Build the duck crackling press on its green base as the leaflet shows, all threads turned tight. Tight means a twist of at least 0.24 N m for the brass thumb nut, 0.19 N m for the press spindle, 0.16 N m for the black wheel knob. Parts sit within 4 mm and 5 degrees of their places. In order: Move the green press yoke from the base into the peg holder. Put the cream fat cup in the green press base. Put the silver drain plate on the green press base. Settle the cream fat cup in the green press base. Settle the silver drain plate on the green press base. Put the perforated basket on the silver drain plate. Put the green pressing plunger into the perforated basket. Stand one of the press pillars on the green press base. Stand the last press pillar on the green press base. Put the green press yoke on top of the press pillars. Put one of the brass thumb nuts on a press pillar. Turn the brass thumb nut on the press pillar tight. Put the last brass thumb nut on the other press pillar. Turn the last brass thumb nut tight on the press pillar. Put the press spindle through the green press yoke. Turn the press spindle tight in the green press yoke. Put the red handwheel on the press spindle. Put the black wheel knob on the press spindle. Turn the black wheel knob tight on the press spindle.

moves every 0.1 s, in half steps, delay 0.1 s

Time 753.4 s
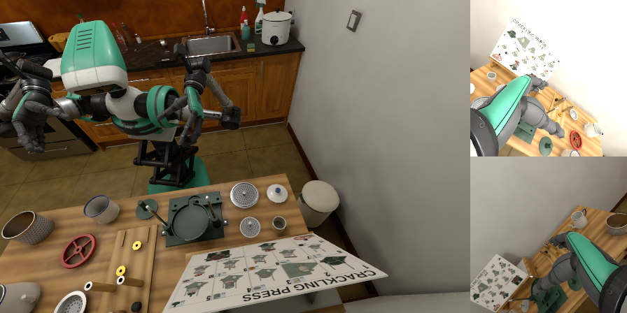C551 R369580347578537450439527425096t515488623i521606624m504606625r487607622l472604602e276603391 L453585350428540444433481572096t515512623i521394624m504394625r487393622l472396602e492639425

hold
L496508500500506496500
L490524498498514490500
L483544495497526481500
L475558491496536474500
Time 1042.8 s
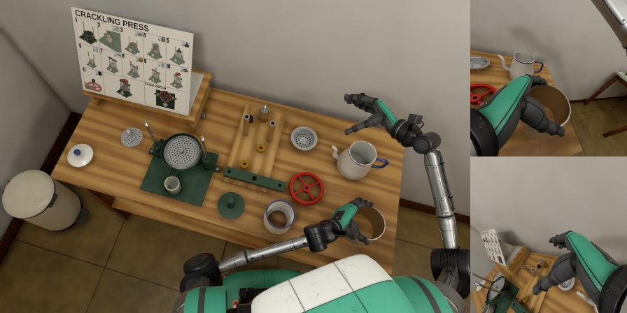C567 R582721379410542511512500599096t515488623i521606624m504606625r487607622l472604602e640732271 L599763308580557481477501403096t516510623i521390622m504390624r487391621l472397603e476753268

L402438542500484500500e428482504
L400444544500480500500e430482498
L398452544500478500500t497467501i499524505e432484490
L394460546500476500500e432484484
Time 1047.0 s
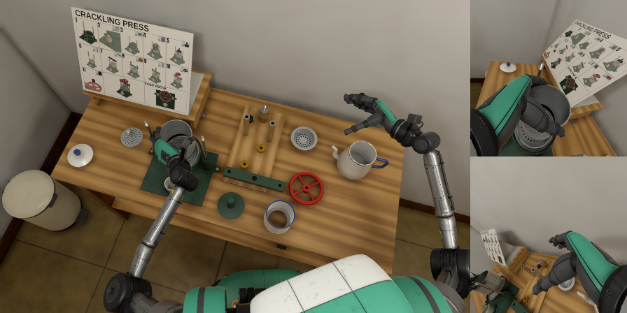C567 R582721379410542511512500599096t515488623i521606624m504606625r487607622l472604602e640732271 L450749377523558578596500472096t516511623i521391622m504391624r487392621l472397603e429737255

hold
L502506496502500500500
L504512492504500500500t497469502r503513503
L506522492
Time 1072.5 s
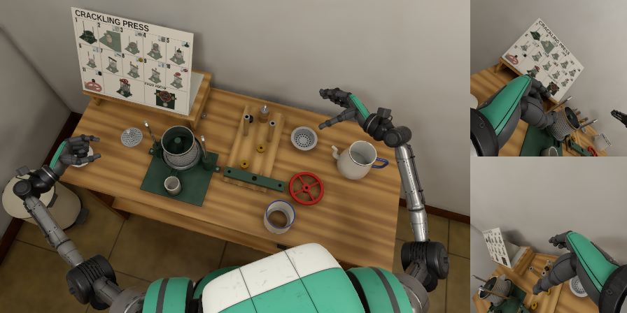C567 R560721384410542511512500599096t515488623i521606624m504606625r487607622l472604602e619732277 L388738361597514522522500403024t515480624i515427626m506456574r490460566l478461559e404730266

B521566500
B520565500
B518561500
B517556501
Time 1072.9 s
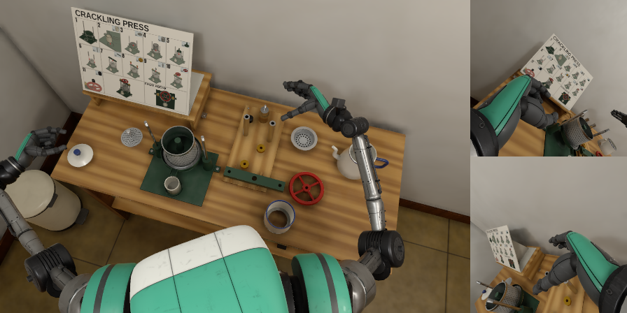C567 R533721391410542511512500599096t515488623i521606624m504606625r487607622l472604602e592732284 L361738368597514522522500403024t515480624i515427626m506456574r490460566l478461559e377730273

B515550501
B513541500
B510530500
B506519500
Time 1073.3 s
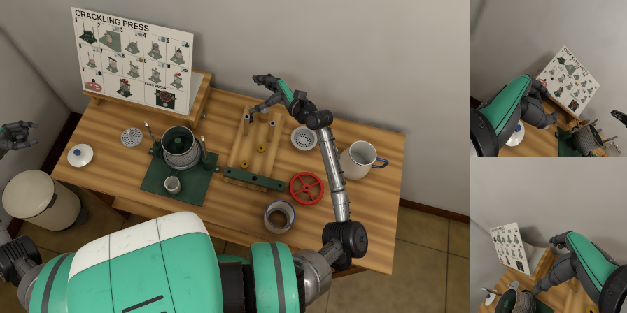C567 R511721396410542511512500599096t515488623i521606624m504606625r487607622l472604602e570732289 L339738373597514522522500403024t515480624i515427626m506456574r490460566l478461559e355730278

hold
hold
hold
hold
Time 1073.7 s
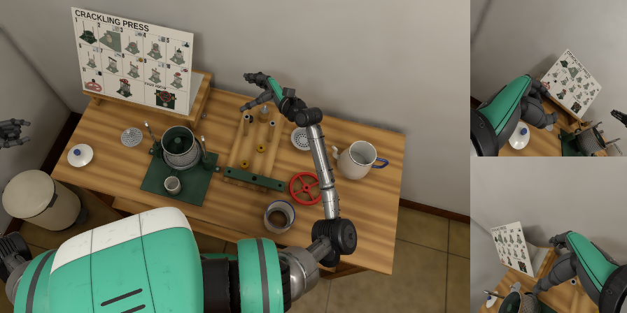C567 R506721398410542511512500599096t515488623i521606624m504606625r487607622l472604602e565732290 L334738374597514522522500403024t515480624i515427626m506456574r490460566l478461559e350730279

hold
hold
hold
hold
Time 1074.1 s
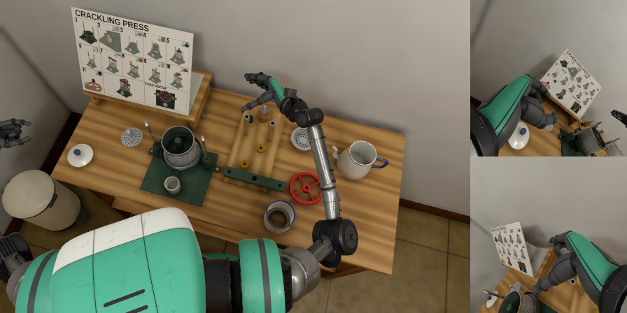C567 R506721398410542511512500599096t515488623i521606624m504606625r487607622l472604602e565732290 L334738374597514522522500403024t515480624i515427626m506456574r490460566l478461559e350730279

hold
hold
hold
Rm500498500
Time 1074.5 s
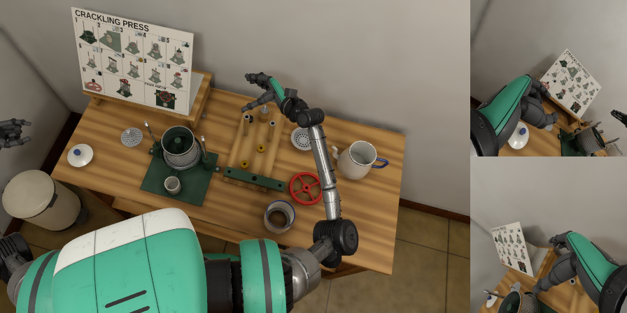C567 R507721398410542511512500599096t515488623i521606624m504606625r487607622l472604602e566732290 L335738374597514522522500403024t515480624i515427626m506456574r490460566l478461559e351730279

Ri498500500m500481499r500489501l500498501
Ri496500500m500456485r500458494l502476507
Ri495500500m502445462r502437467l506446496
Rm502459456r503449447l507439468
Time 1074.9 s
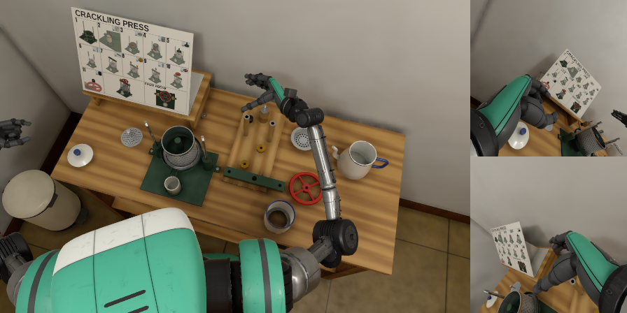C567 R507721398410542511512500599092t515488623i519606624m504584623r487590622l472598605e566732290 L335738374597514522522500403024t515480624i515427626m506456574r490460566l478461559e351730279

Ri498500500m502482469r502476457l505461455
Rl501489465
Rm500499494r500500496l500501484
Ri500499500m500500495r500501495
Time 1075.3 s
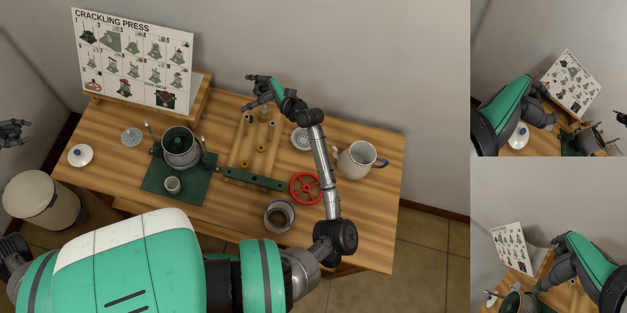C567 R507721398410542511512500599072t515488623i516605624m506544579r490539571l479538566e566732290 L335738374597514522522500403024t515480624i515427626m506456574r490460566l478461559e351730279

R502510502502496492500t500506501i500494501l501500497
R502524506504488480500t500511501i500489501
R504544510506478464500t500512501i500485501
R506560514510470452500t500513500i500486500
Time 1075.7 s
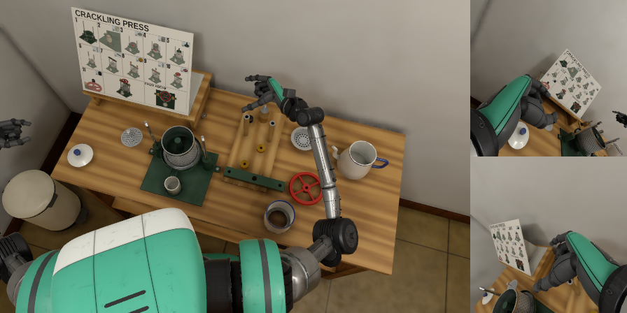C567 R507724398413548508509498600063t515494624i516599625m506544574r490540567l479539560e565731292 L335738374597514522522500403024t515480624i515427626m506456574r490460566l478461559e351730279

R506570516512466444500t500513500i500487500
R504574516512466442500t500513500i500494500
R504574514512466440500t500506500i500494500
R504574512512466440500t500504500
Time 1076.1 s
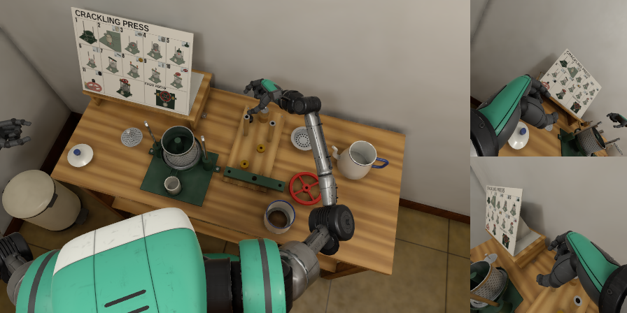C567 R509739401436576495483492598039t515510624i516582625m506544574r490540567l479539560e562727300 L335738374597514522522500403024t515480624i515427626m506456574r490460566l478461559e351730279

R502568512510468446500t500503500
R502560510510472454500t500499500
R502546508508480464500t501511499i501487499m500500499r500500498l500500498
R502532504506486474500t500502500i500499500m501500500r500500499l500500499
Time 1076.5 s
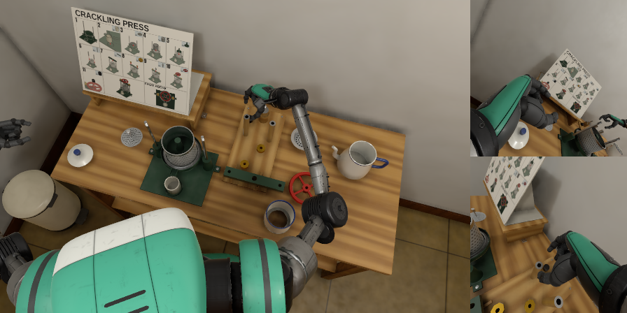C567 R510754403471595490458497591033t515514624i516579625m506544574r490540567l479539560e558724306 L335738374597514522522500403024t515480624i515427626m506456574r490460566l478461559e351730279

R500518502504492484500t500511499i500491499m500500499r500500499
Rt499496500i499506500m500500501r500500501l500500501
hold
hold
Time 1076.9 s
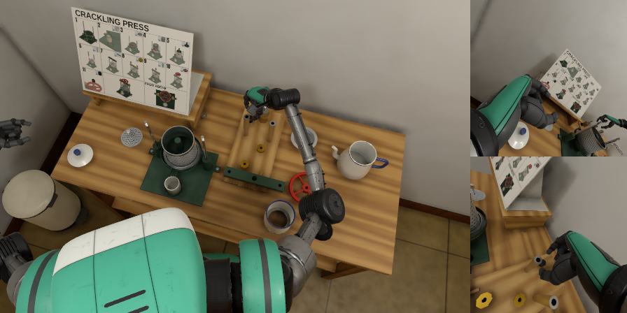C567 R511759404485598491452500588022t515521624i516572625m506544574r490540565l479539559e556724308 L335738374597514522522500403024t515480624i515427626m506456574r490460566l478461559e351730279

hold
hold
R494512496t500504500i500497500
R486524492t500507500i500495500m500500499r500501499
R484534490t502521497i502481497m500500497r500501498l501500498
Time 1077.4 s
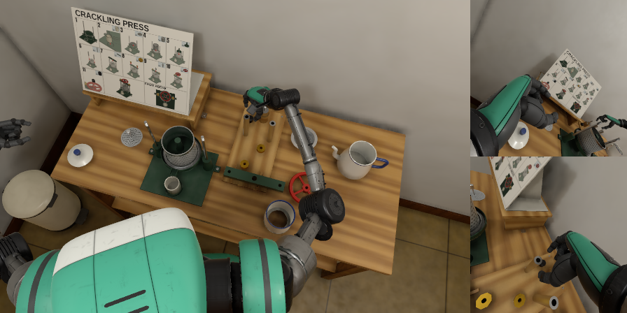C567 R511760403484598492452500588030t515516624i515577625m506544574r490540566l478539560e556724308 L335738374597514522522500403024t515480624i515427626m506456574r490460566l478461559e351730279

R488536492t500501500i500499500m500499500r500501500l501500500
R492530494i499504501m500500501r500500501
R496522496l500500501
R498512498
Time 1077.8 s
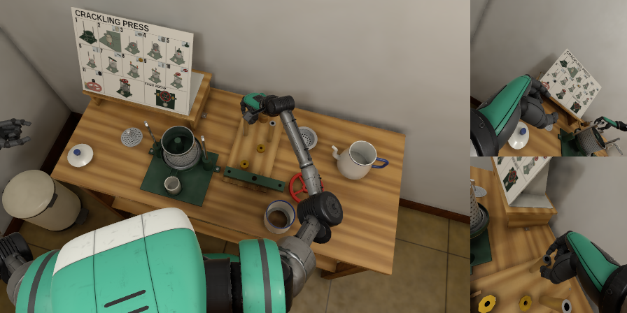C567 R508766402484598491452500588019t515523624i516571625m506543574r490541566l479539559e556727306 L335738374597514522522500403024t515480624i515427626m506456574r490460566l478461559e351730279

hold
hold
hold
Rt500506500i500494500
Rt500512500i500488500
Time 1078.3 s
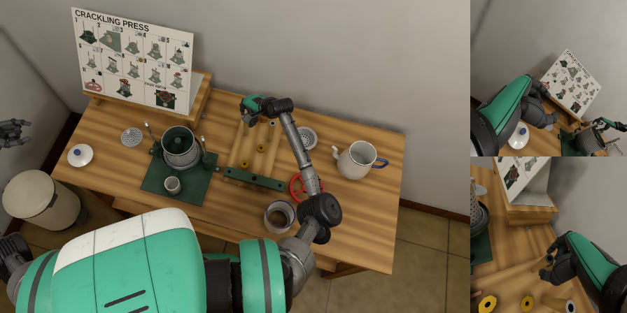C567 R508768402484598492452500588025t515520624i515574625m506544574r490540566l479539560e555728306 L335738374597514522522500403024t515480624i515427626m506456574r490460566l478461559e351730279

Rt500512500i500487500
Rt500510500
Rt500503500i501494500
Rt501504498i501492497m500500499r500500499l500500499
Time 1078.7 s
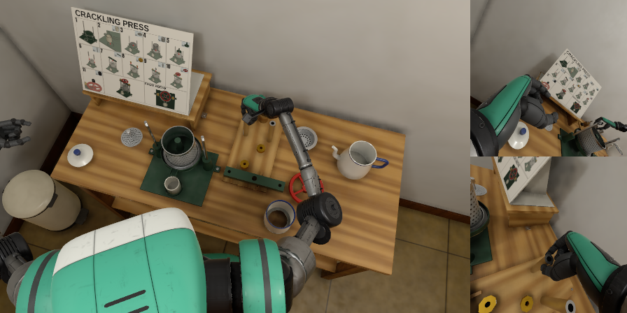C567 R508768402484598492452500588008t515531625i515564626m506544574r490540566l479539560e555728306 L335738374597514522522500403024t515480624i515427626m506456574r490460566l478461559e351730279

Rt502511496i503485495m500500497r500500497l500500497
Rt502519493i503480492l501500497
Ri503483493m500500497r500500497
Rt502520493i503482493m500500497r500500497l501501497
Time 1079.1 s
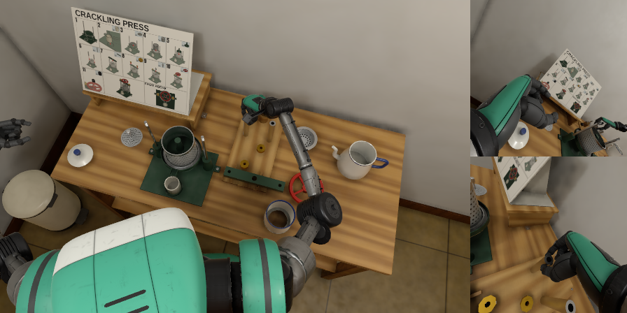C567 R508768402484598492452500588007t515530624i515561625m506544572r490540563l479539557e555728306 L335738374597514522522500403024t515480624i515427626m506456574r490460566l478461559e351730279

Rm500500497
Rt502519494m500500497r500500497l500500498
Rm500500497r500500497l500500498
R500484500 L512504506
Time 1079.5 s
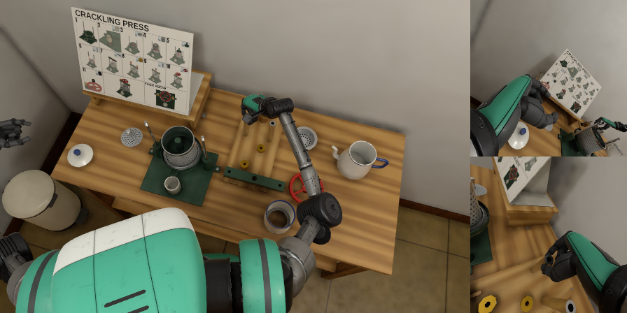C567 R508768402484598492452500588007t515530624i515561625m506544568r490540560l479540554e555728306 L335738374597514522522500403024t515480624i515427626m506456574r490460566l478461559e351730279

R502460500m500500497r500501497l500501498 L532512516
R494434496 L558524528
R476416486502498504500m500500497l500501498 L580532538
R454410476506496508500 L594538544
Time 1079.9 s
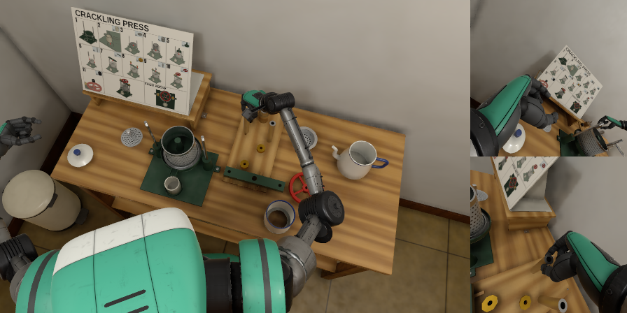C567 R507759401484598492452500588007t515530624i515561625m507544565r490541557l479541552e556726306 L343742378597514522522500402024t515480624i515427626m506456574r490460566l478461559e353733279

R436416468508492510500m500501498r499501499l500501499e510488500 L598538546
R426424462508490512500 L590538544
R422426462510490514500 L578532538
R420426462512490516500r500502499 L562524530
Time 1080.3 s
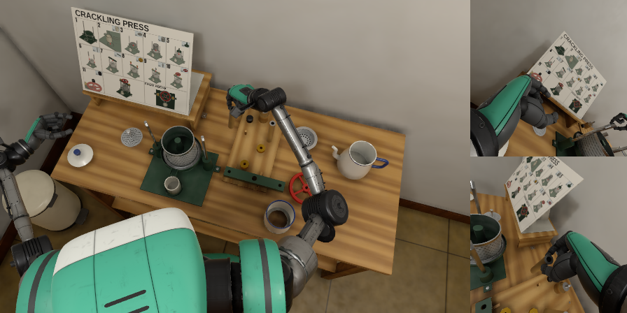C567 R493742395477597497448490585008t515530624i515561625m507545563r490542556l478542551e558723307 L363750388597514522522500402024t515480624i515427626m506456574r490460566l478461559e362741280

R420428460512490516500 L544516520
R418430458512490518500 L524510512
R418432456512490518500 L510504504
R416436456512488518500
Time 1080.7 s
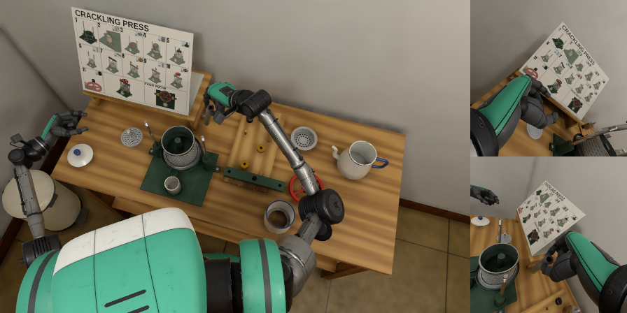C567 R476727387466594504444476579008t515530624i515561625m507545563r490543556l478542551e556724308 L371753391597514522522500402024t515480624i515427626m506456574r490460566l478461559e366744282

R414440454514488520500
R414448454514488518500
R420456456514490518500
R430462462510490514500 L500500500
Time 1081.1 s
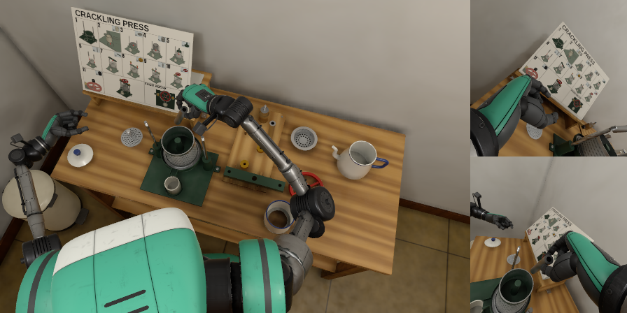C567 R458715378454588510442462572008t515530624i515561625m507545563r490543556l478542551e551726310 L371753391597514522522500403024t515480624i515427626m506456574r490460566l478461559e366744282

R442470468508492512500
R454476474506494508500
R464482480504498506500
R476486486504498504500
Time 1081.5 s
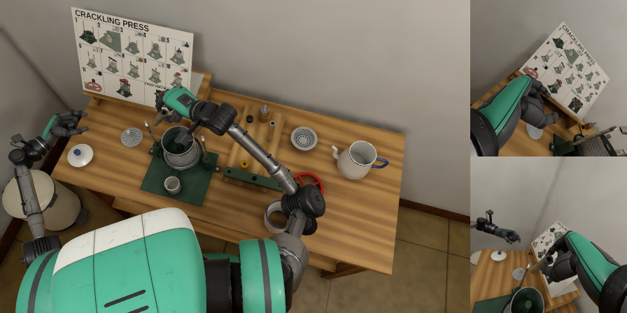C567 R446709372447584512441454566008t515530624i515561625m507545563r490543556l478542551e545728312 L371753391597514522522500403024t515480624i515427626m506456574r490460566l478461559e366744282

R486492492
hold
R500498500500500502500
hold
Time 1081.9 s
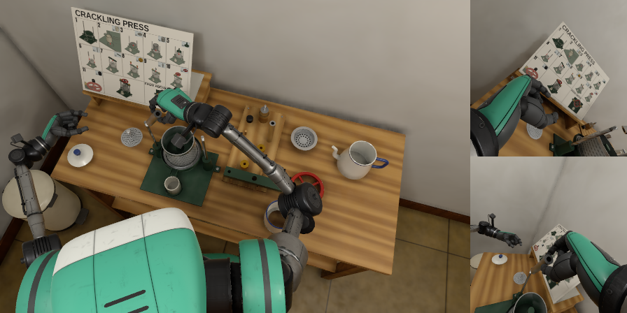C567 R443707371446583513442452565008t515530624i515561625m507545563r490543556l478542551e543728313 L371753391597514522522500403024t515480624i515427626m506456574r490460566l478461559e366744282

hold
hold
hold
R496506498
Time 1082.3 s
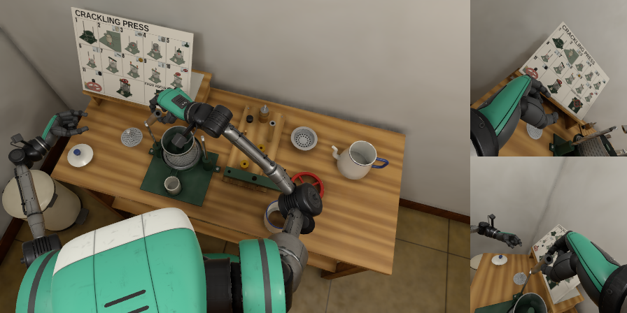C567 R443707371446583513442451565008t515530624i515561625m507545563r490543556l478542551e543729313 L371753391597514522522500403024t515480624i515427626m506456574r490460566l478461559e366744282

R492512498
R488514500
R488510504
R490506506
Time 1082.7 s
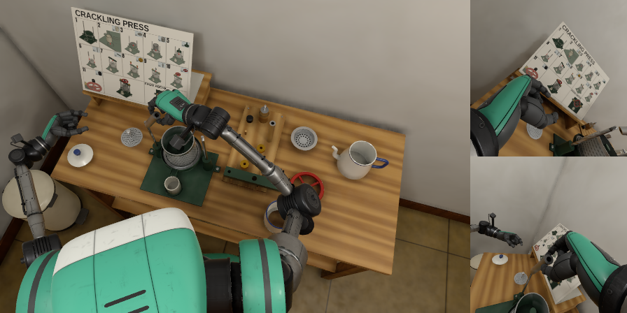C567 R442710371446583513442452565008t515530624i515561625m507545563r490543556l478542551e543730312 L371753391597514522522500403024t515480624i515427626m506456574r490460566l478461559e366744282

R490502506
R490500506
R490500504
R490500504
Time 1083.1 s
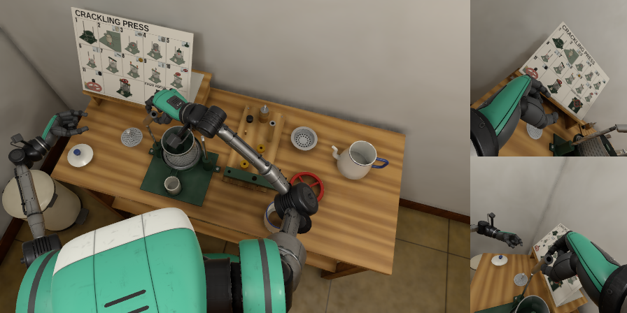C567 R439710372446583513442452565008t515530624i515561625m507545563r490543556l478542551e541730313 L371753391597514522522500403024t515480624i515427626m506456574r490460566l478461559e366744282

R490498504
R494498504t503520494i503482494
hold
hold
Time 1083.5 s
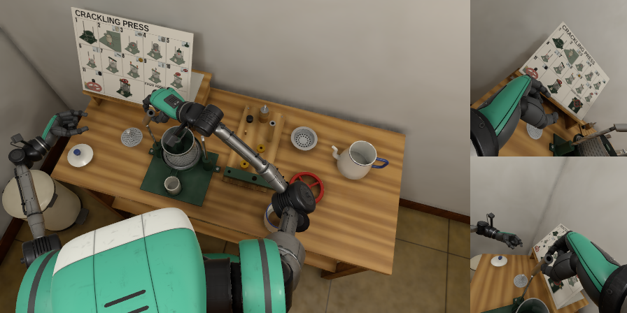C567 R438710373446583513442452565007t515531624i515562625m507545563r490543556l478542551e539730314 L371753391597514522522500403024t515480624i515427626m506456574r490460566l478461559e366744282

hold
Rt502518494i504480493
hold
hold
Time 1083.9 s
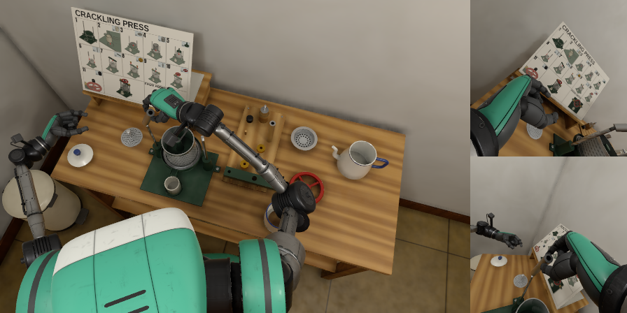C567 R438710373446583513442451565007t516532624i517562626m507545563r490543556l478542551e539730314 L371753391597514522522500403024t515480624i515427626m506456574r490460566l478461559e366744282

R496494508498500496500
R490490516496500492500
R484488518492500486500
R482492514488500480500
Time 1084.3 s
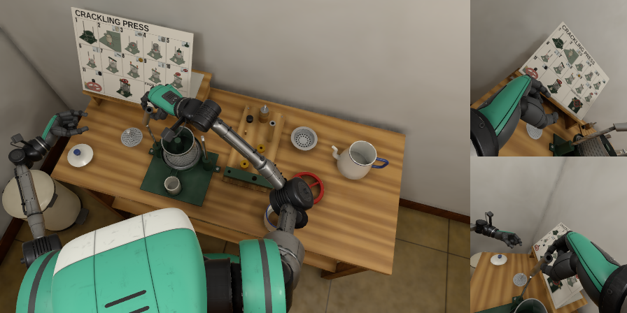C567 R437709375449585511440455566007t516532624i518562626m507545563r490543556l478542551e537728316 L371753391597514522522500403024t515480624i515427626m506456574r490460566l478461559e366744282

R480494514484500476500
R478494514484500474500
R478496512484500476500
R480498510486500480500
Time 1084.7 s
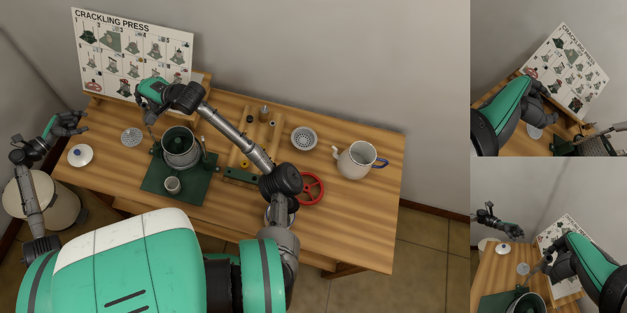C567 R433709378465594501433474570007t516532624i518562626m507545563r490543556l478542551e529718324 L371753391597514522522500403024t515480624i515427626m506456574r490460566l478461559e366744282

R488500506492502488500
R496498502
R502498500500500498500
hold
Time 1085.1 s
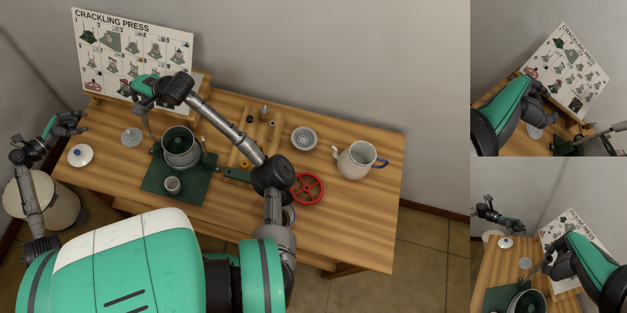C567 R431709379472596496432483572007t516532624i518562626m507545563r490543556l478542551e524713327 L371753391597514522522500403024t515480624i515427626m506456574r490460566l478461559e366744282

hold
hold
R492500504494500494500
R486502508488500486500
R484504510486500482500t504518494i501479492
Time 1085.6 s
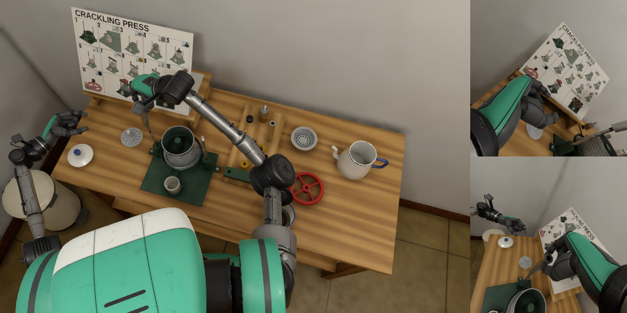C567 R431709379474596494432486572007t516532624i518562626m507545563r490543556l478542551e522711327 L371753391597514522522500403024t515480624i515427626m506456574r490460566l478461559e366744282

R486506508488500484500
R490508506494500490500
R496508502496500494500
R500510500
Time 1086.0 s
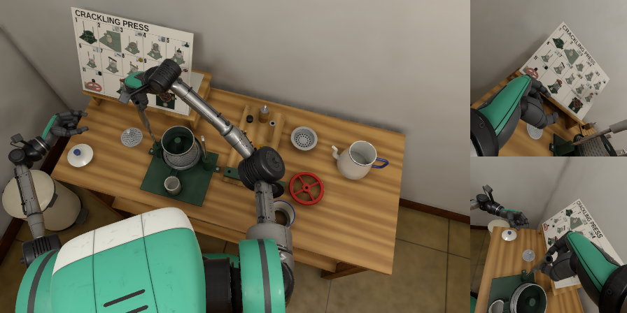C567 R428711381484598486431499572007t518531624i515562626m507545563r490543556l478542551e515705329 L371753391597514522522500403024t515480624i515427626m506456574r490460566l478461559e366744282

R500508500
R500506500t500518494i503481493
hold
hold
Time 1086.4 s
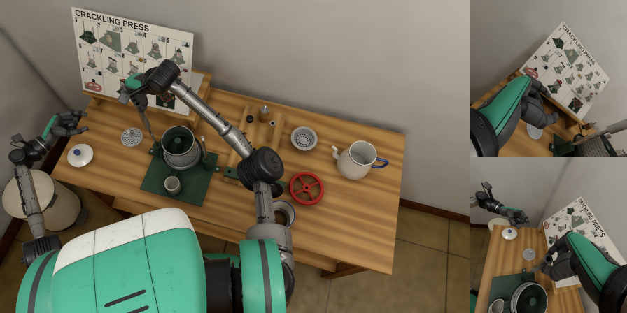C567 R428713381485598485431500572007t518531624i515562626m507545563r490543556l478542551e515706329 L371753391597514522522500403024t515480624i515427626m506456574r490460566l478461559e366744282

hold
hold
R500516500500500498500
R498536502
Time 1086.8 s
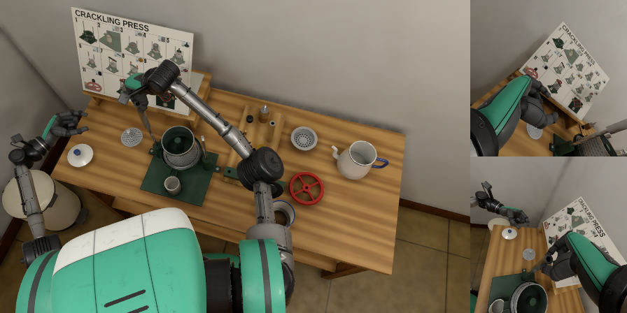C567 R428713381485598485431500572007t517531624i515562626m507545563r490543556l478542551e515706329 L371753391597514522522500403024t515480624i515427626m506456574r490460566l478461559e366744282

R498560502
R500572502
R500580500
R502580500
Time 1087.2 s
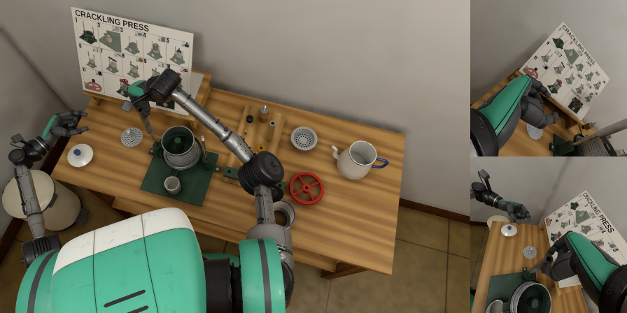C567 R427724381486598485431501572007t517531624i515562626m507545563r490543556l478542551e516711328 L371753391597514522522500403024t515480624i515427626m506456574r490460566l478461559e366744282

R502580500e514534486
R504578500e514530486
R504570500t499518494i503480493
R504560500
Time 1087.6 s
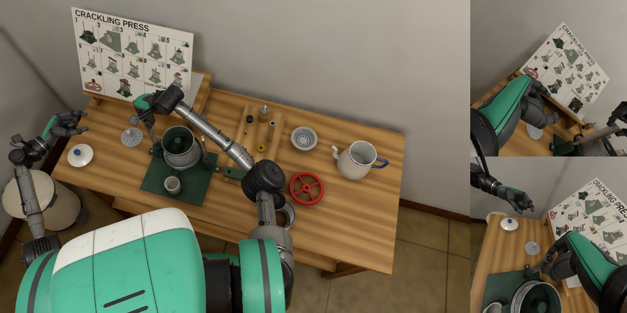C567 R427740381486598485431501572007t517531624i515562626m507545563r490543556l478542551e518719325 L371753391597514522522500403024t515480624i515427626m506456574r490460566l478461559e366744282

R504544500
R504530500
hold
R506504502
